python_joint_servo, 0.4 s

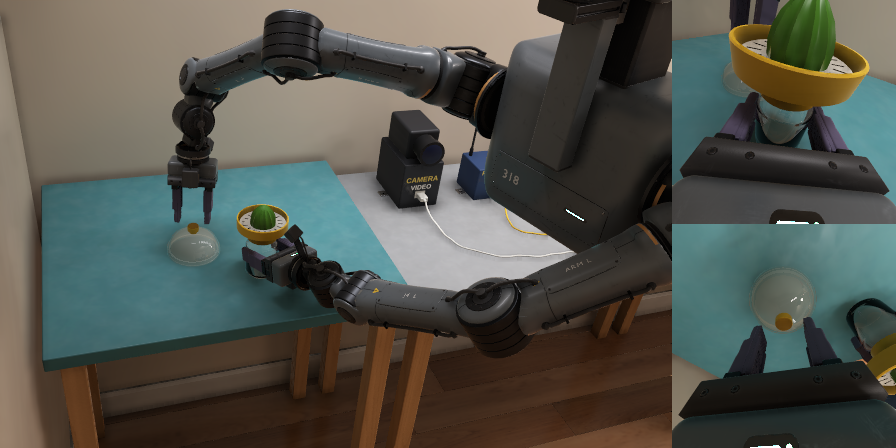R joints 107 16 123 84 64 16 116, 436 -570 90, 11 15 -98, -82 57 0, 50. L joints 52 -22 -111 52 12 3 -116, 346 -438 56, 10 -98 -19, -99 -10 0, 64. Torso joints 524. Base. Camera 981 551 911, -53 -64 -55, -80 59 9
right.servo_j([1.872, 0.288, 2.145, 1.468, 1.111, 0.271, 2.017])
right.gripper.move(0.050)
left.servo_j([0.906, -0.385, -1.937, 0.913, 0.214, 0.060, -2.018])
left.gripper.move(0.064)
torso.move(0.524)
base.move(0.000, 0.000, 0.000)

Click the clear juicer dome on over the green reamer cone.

right.servo_j([1.827, 0.301, 2.180, 1.442, 1.087, 0.245, 2.021])
right.gripper.move(0.010)
left.servo_j([0.907, -0.385, -1.936, 0.914, 0.213, 0.059, -2.017])
left.gripper.move(0.055)
